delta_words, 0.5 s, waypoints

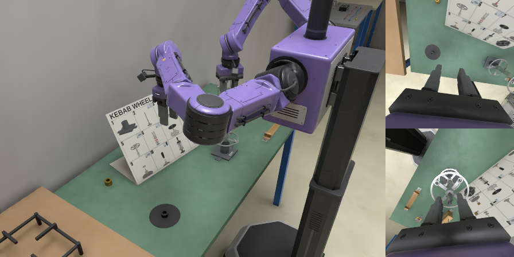R 139 575 1126, 0 100 0, -96 0 -27, 36. L -80 537 886, -1 100 0, 56 0 83, 40. Base. Camera 865, 0 55 84, 100 0 0

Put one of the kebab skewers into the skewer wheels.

R left 5 up 26 away 98 cw 5 open 1 L right 0 B500500500
